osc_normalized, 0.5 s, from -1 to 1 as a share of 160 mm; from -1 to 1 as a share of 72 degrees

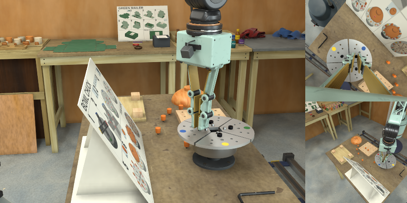R 887 360 126, 0 0 -100, 59 -81 0, 11. Base. Camera 1117 1251 507, -11 -94 -34, -99 11 -1

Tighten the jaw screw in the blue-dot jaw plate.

[0.000, 0.000, 0.000, -0.001, 0.000, -0.451, 0.71, 0.000, 0.000, 0.000]
